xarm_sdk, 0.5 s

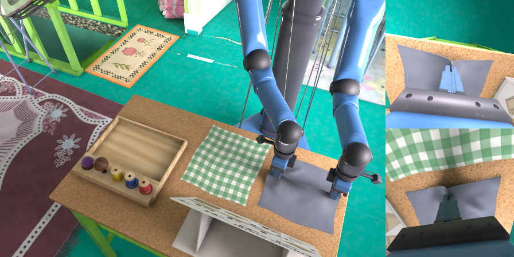R 531 126 42, 6 1 -100, -100 1 -6, 3. L 533 327 44, 6 0 -100, 100 -1 6, 2. Base. Camera 1206 161 1056, -56 -31 -77, -44 90 -4
right.set_servo_cartesian([531.1, 126.0, 42.5, -176.8, 0.3, -90.8])
right.set_gripper_position(26)
left.set_servo_cartesian([533.2, 327.0, 43.8, 176.8, -0.2, 89.4])
left.set_gripper_position(22)
base.move(0.0, 0.0, 0.0)

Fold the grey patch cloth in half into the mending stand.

right.set_servo_cartesian([532.3, 125.4, 148.2, -157.4, 0.0, -90.7])
right.set_gripper_position(53)
left.set_servo_cartesian([534.3, 326.1, 148.8, 157.4, -0.1, 89.5])
left.set_gripper_position(0)
base.move(-0.2, 0.1, 0.0)
